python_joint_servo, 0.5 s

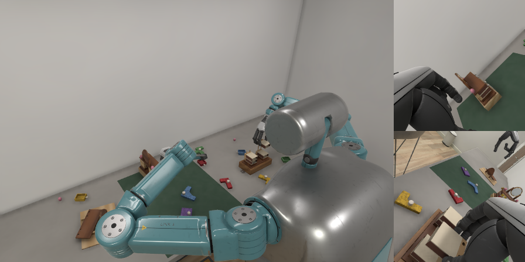R joints 94 61 -81 74 122 -84 -79, 521 -353 128, 0 0 -100, 0 100 0, 34, tips 14 21 124, 21 70 125, 4 70 125. L joints 90 56 -66 131 50 -85 65, 518 197 214, 21 -2 -98, -97 9 -21, 33, tips 15 -14 124, 16 -80 126, 6 -44 74. Torso joints 235. Base. Camera -161 568 844, 69 -51 -51, -59 -81 1
right.servo_j([1.634, 1.062, -1.406, 1.287, 2.130, -1.471, -1.374])
right.gripper.move(0.034)
right.move_thumb(0.014, 0.021, 0.124)
right.move_index(0.021, 0.070, 0.125)
right.move_middle(0.004, 0.070, 0.125)
left.servo_j([1.568, 0.977, -1.157, 2.287, 0.864, -1.480, 1.136])
left.gripper.move(0.033)
left.move_thumb(0.015, -0.014, 0.124)
left.move_index(0.016, -0.080, 0.126)
left.move_middle(0.006, -0.044, 0.074)
torso.move(0.235)
base.move(0.000, 0.000, 0.000)

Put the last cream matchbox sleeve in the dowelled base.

right.servo_j([1.612, 1.074, -1.406, 1.303, 2.126, -1.440, -1.365])
right.gripper.move(0.020)
right.move_thumb(0.016, 0.029, 0.123)
right.move_index(0.021, 0.065, 0.124)
right.move_middle(0.004, 0.068, 0.125)
left.gripper.move(0.034)
